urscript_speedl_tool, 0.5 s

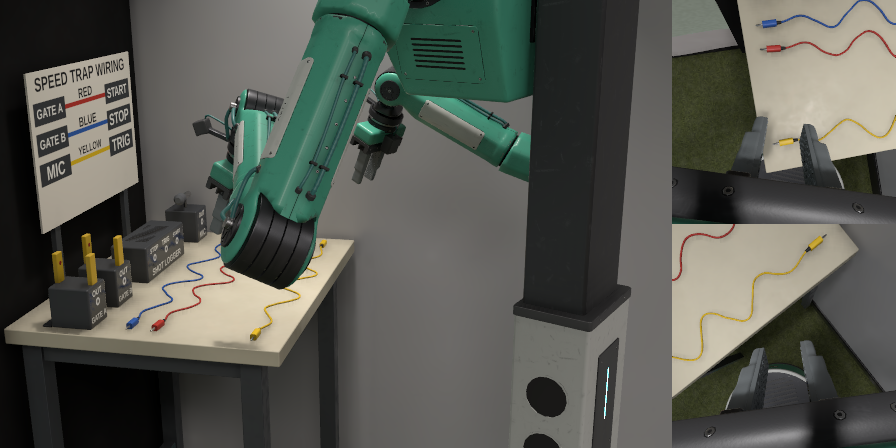R 52 421 1781, -30 92 26, 66 0 75, 31. L -195 421 1442, -34 92 21, 52 0 85, 31. Base. Camera 633, 0 28 96, 100 1 0

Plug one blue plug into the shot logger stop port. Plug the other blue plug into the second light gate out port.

speedl(in_tool([0.000, 0.000, 0.000, 0.00, 0.00, 0.00]), a=5) # right
rq_move(183) # right
speedl(in_tool([0.000, 0.000, 0.000, 0.00, 0.00, 0.00]), a=5) # left
rq_move(184) # left
set_base([0.066, -0.105, 0.334])
